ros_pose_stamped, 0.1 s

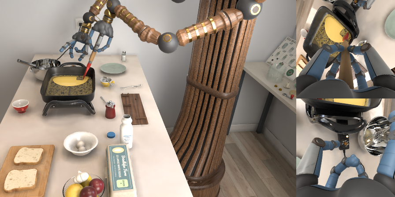R 577 -683 138, 46 10 -88, 20 -98 0, 55, tips 0 -37 179, 141 0 160, 0 38 178, 26 0 113. L 570 -443 274, 31 -21 -93, -61 -79 -2, 20, tips 0 20 178, 21 1 179, 1 -20 178, -19 0 178. Base. Camera 1450 920 844, -62 -61 -49, -73 68 8
right_pose: {position: {x: 0.5772, y: -0.6832, z: 0.1377}, orientation: {x: -0.965, y: -0.098, z: -0.240, w: 0.027}}
right_gripper: {position: 0.0553}
right_thumb: {thumb_x: 0.0000, thumb_y: -0.0372, thumb_z: 0.1786}
right_index: {index_x: 0.1406, index_y: -0.0004, index_z: 0.1602}
right_middle: {middle_x: 0.0004, middle_y: 0.0377, middle_z: 0.1785}
right_ring: {ring_x: 0.0258, ring_y: 0.0001, ring_z: 0.1134}
left_pose: {position: {x: 0.5700, y: -0.4430, z: 0.2741}, orientation: {x: 0.928, y: -0.320, z: 0.183, w: 0.050}}
left_gripper: {position: 0.0203}
left_thumb: {thumb_x: 0.0000, thumb_y: 0.0204, thumb_z: 0.1779}
left_index: {index_x: 0.0205, index_y: 0.0009, index_z: 0.1790}
left_middle: {middle_x: 0.0006, middle_y: -0.0195, middle_z: 0.1782}
left_ring: {ring_x: -0.0192, ring_y: 0.0000, ring_z: 0.1778}
base: {forward: 0.0000, left: 0.0000, turn_left: 0.000}

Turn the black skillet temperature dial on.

right_pose: {position: {x: 0.5770, y: -0.6831, z: 0.1378}, orientation: {x: -0.966, y: -0.098, z: -0.240, w: 0.026}}
right_gripper: {position: 0.0551}
right_index: {index_x: 0.1401, index_y: -0.0004, index_z: 0.1606}
right_middle: {middle_x: 0.0004, middle_y: 0.0379, middle_z: 0.1784}
right_ring: {ring_x: 0.0259, ring_y: 0.0001, ring_z: 0.1129}
left_pose: {position: {x: 0.5764, y: -0.4238, z: 0.2833}, orientation: {x: 0.935, y: -0.321, z: 0.140, w: 0.042}}
left_gripper: {position: 0.0053}
left_thumb: {thumb_x: -0.0020, thumb_y: 0.0027, thumb_z: 0.1671}
left_index: {index_x: -0.0085, index_y: -0.0001, index_z: 0.1610}
left_middle: {middle_x: 0.0004, middle_y: 0.0064, middle_z: 0.1622}
left_ring: {ring_x: 0.0108, ring_y: 0.0000, ring_z: 0.1578}
